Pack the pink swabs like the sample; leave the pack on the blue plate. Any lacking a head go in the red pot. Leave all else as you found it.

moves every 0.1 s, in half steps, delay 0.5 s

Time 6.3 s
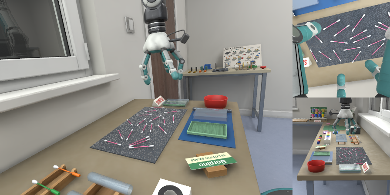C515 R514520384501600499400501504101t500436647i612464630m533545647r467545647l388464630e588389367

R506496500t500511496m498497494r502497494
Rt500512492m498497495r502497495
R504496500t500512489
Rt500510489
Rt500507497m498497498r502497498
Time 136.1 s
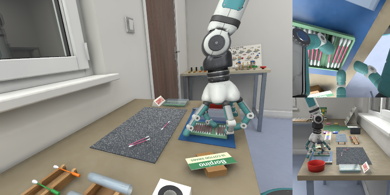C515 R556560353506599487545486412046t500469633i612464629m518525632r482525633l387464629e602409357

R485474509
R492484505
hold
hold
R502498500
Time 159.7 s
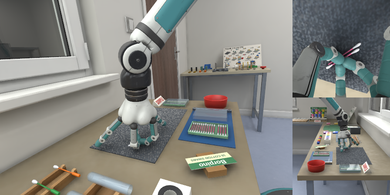C515 R491562351492599515544517412000t500494634i611464631m506506635r493507635l387464629e574435347

Rt500500499r502500499l501500501
Rt500500499m499500500r501500500
Rt500499500i504499497m500501500r500501500l499500499
Rm501501500
Rt500495500i505499496m501503499r499503499l498500498
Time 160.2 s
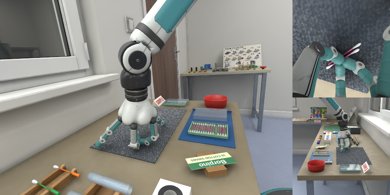C515 R491563351492599515544517412001t500494633i608465634m506507633r493507633l389464631e574435347

Rt500492500i504499496m503505499r497506499
Rt500492500i504499497l498499499
Rr499503500
Ri503499497
Rm500501500
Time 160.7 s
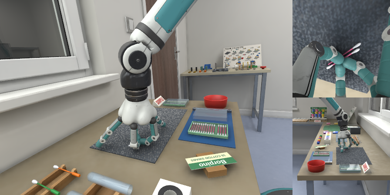C515 R491563351492599515544517412003t500492633i609465633m507508633r492508633l389464631e574435347

R502496500
R504494500
R504490500
R502488500
R502486500
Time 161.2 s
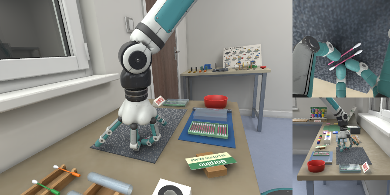C515 R491563351492599515544517412015t500484633i612464630m510512632r491512632l387463629e574435347

hold
hold
hold
Rt500504500m498497500r502497500
R502496500t500505500m497496500r503496500
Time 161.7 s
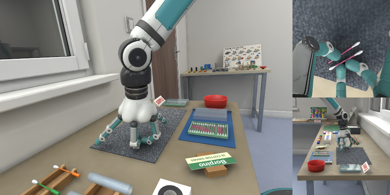C515 R491561351492599515544517412015t500484633i613464629m509512632r491513633l387463629e575434347

Rt500505500r503496500
Rt500505500m497496500r503496500
Rt500505500m497496500r503496500
Rt500505500m496496500r504496500
Rt500504499m495495501r505495501
Rt500501499i499500501m497499498r503499498l501500501
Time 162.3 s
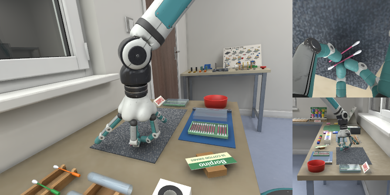C515 R491560351492599515544517412007t500489633i613464629m507509633r493510633l387463629e575434347

R502494502t500502499i498500502m497498497r503498497l502501502
R502486502
R502478500l502501502
R504474500
R504478500
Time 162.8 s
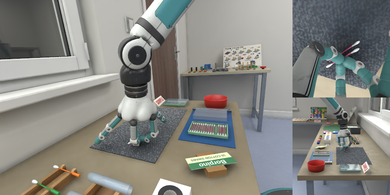C515 R491560351492599515544517412000t500493634i613464629m506506636r494506636l387463629e575434347

Rl501500501
R502496500
hold
Rl499500499
R510494501500498500500l499500499
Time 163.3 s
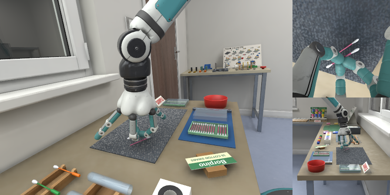C515 R491555351492599515544517412000t500494634i611464631m507506634r494506634l390464632e577431347

R526486502498494498500
R552482504494486496500
R584484509491476491500
R607490513489470487500
R621492514487466483500
R627496512487464481500
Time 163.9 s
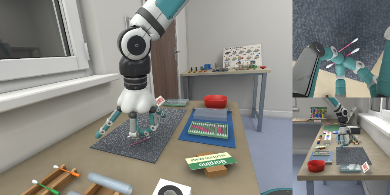C515 R493555351493599515545517412000t500494634i611464631m507506634r494506634l391465633e579429348

R629500512489462481500
R626506510491464481500
R616510509493466481500
R594516508495472484500
R562524507497482488500
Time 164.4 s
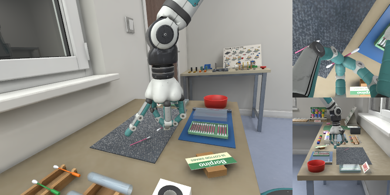C515 R516552353499600506565505424000t500494634i611464631m507506634r494506634l391465633e589418351

R534522505498492494500
R514512501
hold
R502498500
hold
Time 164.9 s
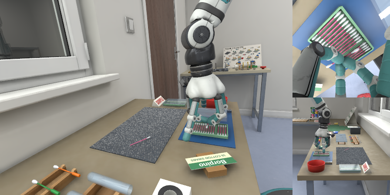C515 R548555356515599501585488449000t500494634i611464631m507506634r494506634l391465633e599411354

R502502502500498500500
R502508502
R502508502498500498500
R502504500
R502500500500500500500
hold
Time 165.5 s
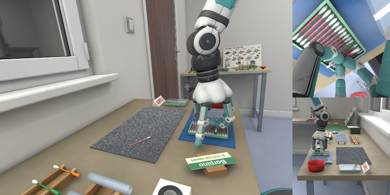C515 R552558356517598501586485452000t500494634i611464631m507506634r494506634l391465633e598412354

hold
Rt500501499m498499499r502499499l499500499
Rt500499500m500499500r500499500l499500500
Rm500501500r500501500
Rt500499500m501501500r499501500l499500499
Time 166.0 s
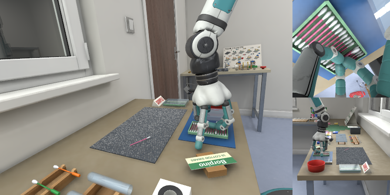C515 R552560356518598500587484453000t500494634i611464631m507506634r494506634l391465633e596413354

Rt500497499i501500499m501503499r499503499l498499498
Rt500493499m502505498r498505498l497499497
Ri502500498l497499497
Rm501504499
Ri503499497r500502500l498499498
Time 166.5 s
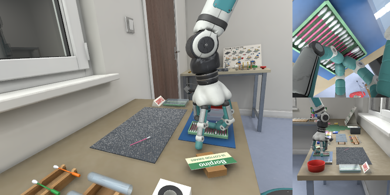C515 R552560356518598500587484453002t500493634i611464631m507506635r493507635l391465633e596413354

Ri504499496
R502496500
R502492500
R502486500
R502482500
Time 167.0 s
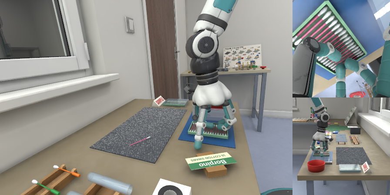C515 R552560356518598500587484453013t500486633i610464632m509512633r491511633l388464630e596413354

R494482500500502502500
R480486498500506502500
R454490496500514504500
R422492494501524508500
R398494494501532510500
R384494493501536510500
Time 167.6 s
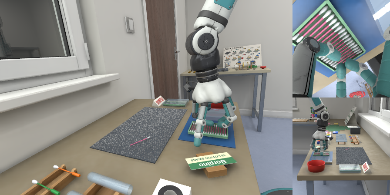C515 R552557356518598500587484452013t500486633i611465631m509512633r492512633l388464629e599411354

R376496490503538512500
R377498488503538512500
R382504491503536512500
R390510491505534510500
R412516493505528510500
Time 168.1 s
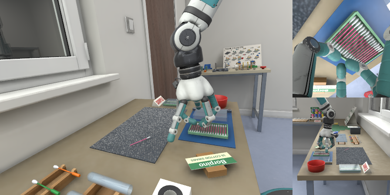C515 R531555355512599498576489435013t500486633i611465631m509512633r492512633l388464629e590417354

R442524495503518508500
R470522498502508504500
R492510499500502502500
hold
hold
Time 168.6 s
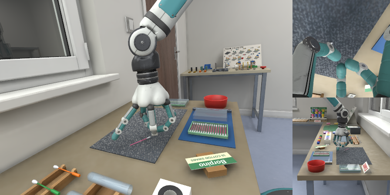C515 R498556352502600499550498413013t500486633i611465631m509512633r492512633l388464629e577432352

hold
R502504504500496500500
R503510508500492500500
R504512506
R502512502
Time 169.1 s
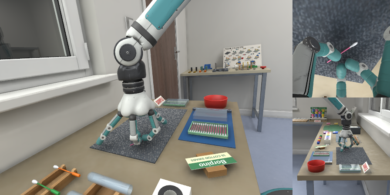C515 R492560351500600500545500410013t500486633i611465631m509512633r492512633l388464629e574436352

R502506500
hold
hold
hold
hold
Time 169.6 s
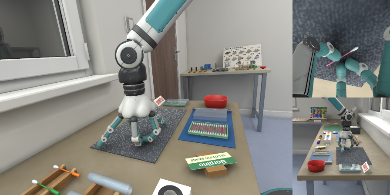C515 R492563352500600500548500412013t500486633i611465631m509512633r492512633l388464629e573437352

Rt500503500i502499498m498497500r502497500
Rt500505500m497496500r503496500
Rt500505500
Rt500505500m497496500r503496500
Rt500505500m496496500r503496500
Rt500505500m496496500r504496501
R502496500m495495502r505496502
R502490502t500500499m498500498r502500498l501500501
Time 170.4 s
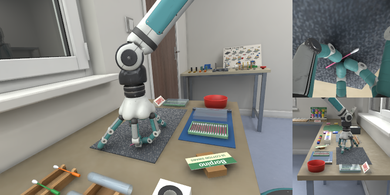C515 R492563352500600500548500412006t500490633i611464631m507509633r493509633l388464629e573437352

R506478504i500500499l502500502
R513462509l502501502
R529454518t500503499m496498498r504498499l502501502
R546460532498502500500i502499498
R563470545496504498500
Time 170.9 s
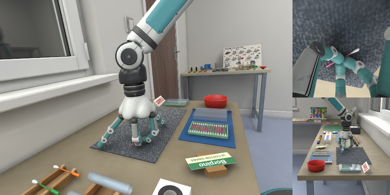C515 R492562352500600500548500412000t500493634i611464631m506506636r494505636l388464629e573437352

R580476559496506498500l501500501
R593480568498506498500
R604484575498506498500
R610490579496506498500
R612494581496506498500
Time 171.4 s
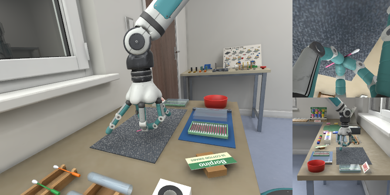C515 R502553359500600499546499411000t500494634i608465634m507506635r494506635l390464632e581426356

R612496581498506498500
R612498579498506498500
R610502581498506498500
R610502581496506496500
R606502577496506496500
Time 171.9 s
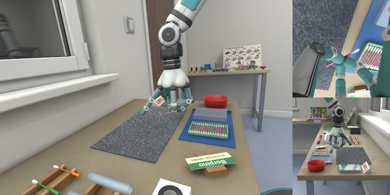C515 R530550380501600495541495409000t500494634i608465633m507506635r494506635l391464632e597413366

R601502572498506498500
R587502563500504498500
R568500550500504498500
R549500536
R530502524500502498500
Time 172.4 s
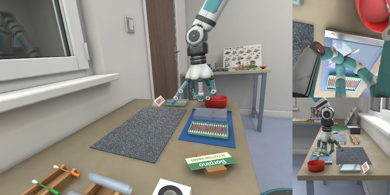C515 R560550402502600492535491407000t500494634i609465633m507506635r494506635l391464632e612407375

R517502513
hold
hold
hold
hold
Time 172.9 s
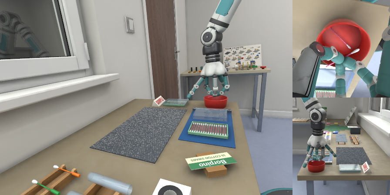C515 R577551414503600490532490406000t500494634i609465633m507506635r494506635l391464632e618406380

hold
R502500500
hold
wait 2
R502504500
R502508498
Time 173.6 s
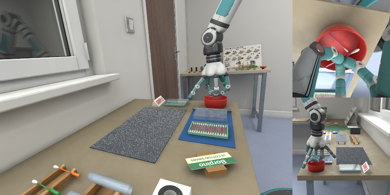C515 R577551415503600491532490406000t500494634i609465633m507506635r494506635l391464632e618406380

R502510498
R504508498
R504504500
hold
hold
hold
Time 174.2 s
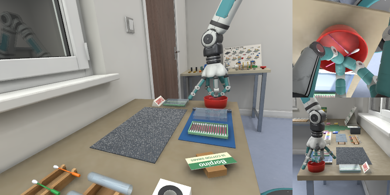C515 R577553415503600491532490406000t500494634i609465633m507506635r494506635l391464632e617407381

Rt500501499i501500499m498499499r502499499
Rt500499500i501500500m500499500r500499500
Rm500501500r500501499
Rt500499500i501500499m500501500r499501499
Rt500497499i502499498m501503498r499503498l498500499
Rt500494499i503499497m502505498r498505498l498499498
Rt500491498i503499497m503507498r497507498l498499498
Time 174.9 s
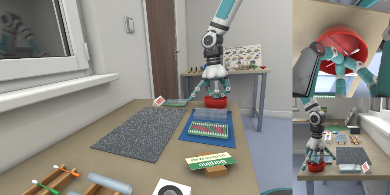C515 R577554415503600491532490406000t500493634i608465633m507506635r494506635l391464632e617407381

Rt500489499m505509499r495509499l498499498
Rt500489500m506510500r494510500l497499497
Rt500489500m507510500r493510500
Rt500489500i501500499m507510500r493510500
Rt500492500
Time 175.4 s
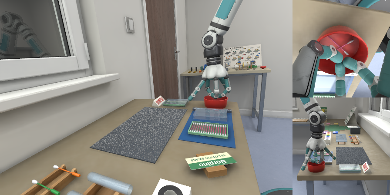C515 R577554415503600491532490406008t500489633i610464631m508509633r492509633l390464632e617407381

Rl497499497
hold
R502496500
R502492500
R498490494
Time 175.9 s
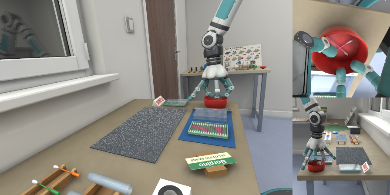C515 R577554415503600491532490406040t500472633i612464629m517523632r484522632l389464631e617407381

R495488486
R490486471500502502500
R482488452500504502500
R469490431502504500500
R459492412502506500500
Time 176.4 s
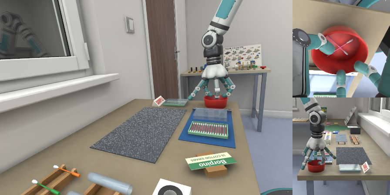C515 R577553415503600491532490406047t500469633i613464629m519526632r481525632l388463630e618407381

R452492396502508502500
R447494385502508502500
R445496379502508502500
R444494377502508502500
R442496377502510502500
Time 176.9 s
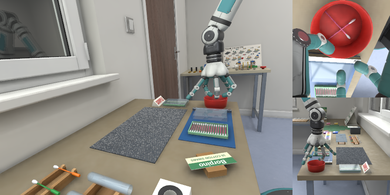C515 R571550402503600492529491405047t500469633i613464629m519526632r481525632l388463630e617404372

R444498377502510502500
R443500379502508502500
R443502379502508502500
R445506381502508502500
R449510390500508502500
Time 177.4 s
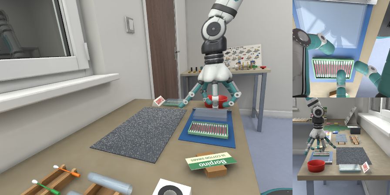C515 R556549369501600495522495402047t500469633i613464629m519526632r481525632l388463630e613404359

R455512406500506502500
R464514425500506502500
R474518446
R485524467500502500500
R493522483
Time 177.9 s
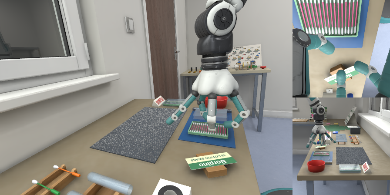C515 R541550336500600499514499401047t500469633i613464629m519526632r481525632l388463630e603409345

R498510494
hold
hold
hold
R500506500
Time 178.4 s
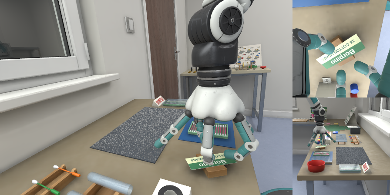C515 R533556320500600500510500400047t500469633i613464629m519526632r481525632l388463630e595415338

R500514500
R500516500500502502500
R500512500
hold
hold
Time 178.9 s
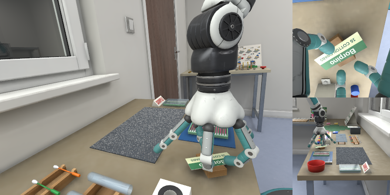C515 R533557320500600500510500400047t500469633i613464629m519526632r481525632l388463630e595416337

Rm499499500r501499500l499500499
Rt500504500m497496500r503496500
hold
Rt500503500r503496500
Rt500503500m497497500r503496500
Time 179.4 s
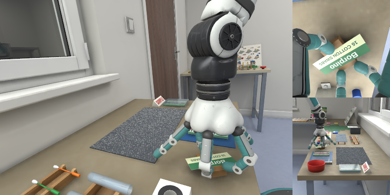C515 R532560319499600500509500400046t500469632i613464629m519525632r481525632l388463630e593417337

Rt500505500m497497500r503496500
Rt500500501m497497500r500500501
Rt500501499i499500501m501500500r500500499l499500499
Ri498500502r500499499
R502494500
R504484504i497501502l499500499
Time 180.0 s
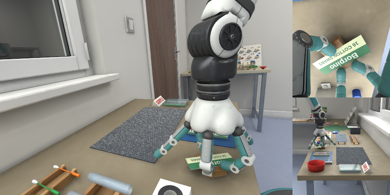C515 R532560319499600500509500400036t500473633i613464629m515521632r485521633l389464631e593417337

R510476525500508500500
R520472550500520500500
R533478585500534500500
R543488614500546500500
R546498624500550498500i501499500l498499498
R545504620500548498500
